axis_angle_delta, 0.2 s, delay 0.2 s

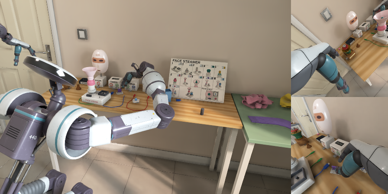R 845 22 69, -44 43 -79, 73 69 -3, 9, tips 22 37 153, 23 79 154, 9 54 92. L 447 556 275, 0 0 -100, -100 0 0, 119, tips 21 14 152, 30 -130 154, 6 -130 154. Base. Camera -417 -834 722, 79 41 -44, 47 -88 3

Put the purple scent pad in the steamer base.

right position: -1.3 1.3 -2.5; rotation: 0.61 -0.60 0.52 0.4; gripper: 0.9; thumb: 0.0 0.1 0.0; index: 0.0 0.0 0.0; middle: 0.0 0.0 0.0
left position: 0.0 0.0 0.0
base: 0.0 0.0 0.0
